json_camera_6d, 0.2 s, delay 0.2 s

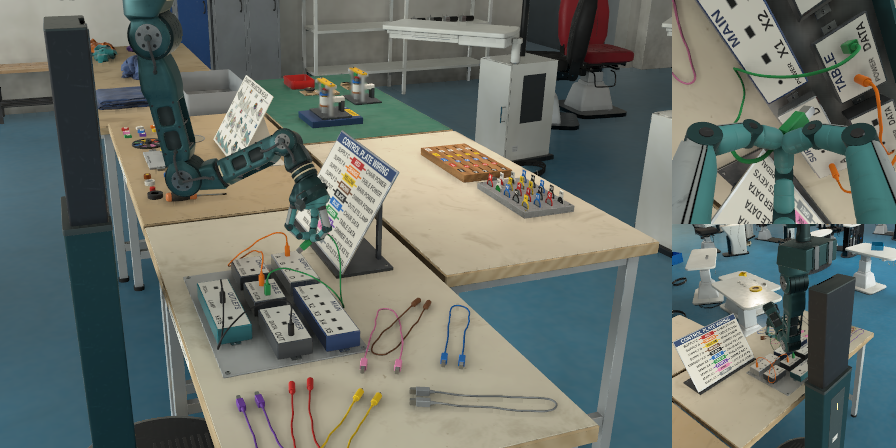R -62 39 1941, 1 94 34, -75 -22 63, 1, tips 0 -10 137, 6 3 133, -8 5 138. Base. Camera 1744, 0 -93 -37
{"arm": {"position": [-0.062, 0.039, 1.941], "rotation": [-0.666, 0.259, -0.700, -0.746, -0.218, 0.629], "gripper": 0.001, "thumb": [0.000, -0.010, 0.137], "index": [0.006, 0.003, 0.133], "middle": [-0.008, 0.005, 0.138]}, "base": [0.000, 0.000, 0.000]}

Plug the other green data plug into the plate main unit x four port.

{"arm": {"position": [-0.087, 0.121, 1.969], "rotation": [-0.649, 0.279, -0.707, -0.760, -0.244, 0.602], "gripper": 0.000, "thumb": [0.000, -0.001, 0.131], "index": [0.000, 0.001, 0.129], "middle": [0.005, -0.003, 0.128]}, "base": [0.000, 0.000, 0.000]}
